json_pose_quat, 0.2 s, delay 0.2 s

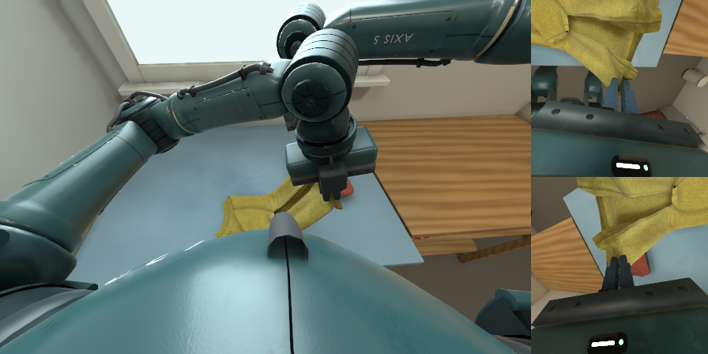R 422 -88 294, 2 -34 -94, -7 94 -34, 4. L 290 -96 294, 3 -33 -94, 6 -94 33, 8. Base. Head 5 52. Camera 104 7 565, 61 5 -79, 9 -100 0
{"right": {"position": [0.422, -0.088, 0.294], "rotation": [0.006, -0.036, 0.985, -0.172], "gripper": 0.004}, "left": {"position": [0.290, -0.096, 0.294], "rotation": [0.166, 0.986, 0.033, 0.010], "gripper": 0.008}, "base": [0.000, 0.000, 0.000], "head": [0.088, 0.907]}

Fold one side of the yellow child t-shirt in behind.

{"right": {"position": [0.422, -0.087, 0.291], "rotation": [0.006, -0.035, 0.984, -0.173], "gripper": 0.001}, "left": {"position": [0.290, -0.096, 0.291], "gripper": 0.007}}
